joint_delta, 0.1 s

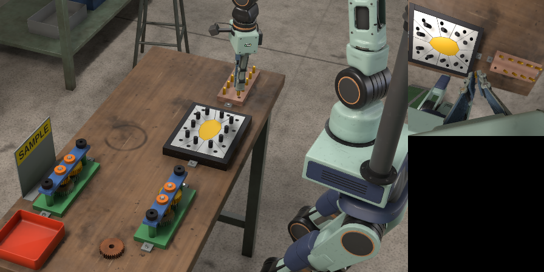R joints 24 7 21 126 -4 47 -43, 385 -30 124, 1 -1 -100, 66 -75 1, 9. Torso joints 346. Base. Camera -248 1374 1126, 37 -70 -62, -87 -49 3

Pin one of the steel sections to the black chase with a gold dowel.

R452483530538509482574492 B500500500
